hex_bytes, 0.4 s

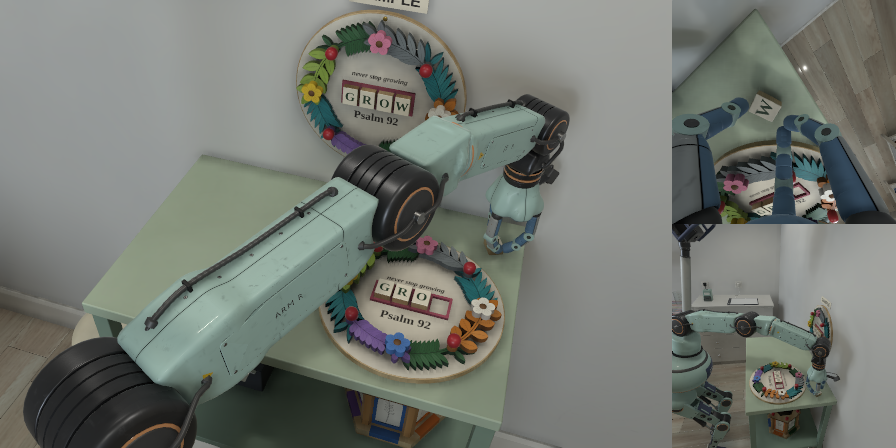R 325 773 816, 1 100 0, 13 0 -99, 30, tips 0 -53 147, 7 4 147, -8 4 147. Base. Camera 812, 3 67 74, 100 -4 0

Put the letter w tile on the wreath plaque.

8007F2860800800800C9C800800800800800800800800800800800800
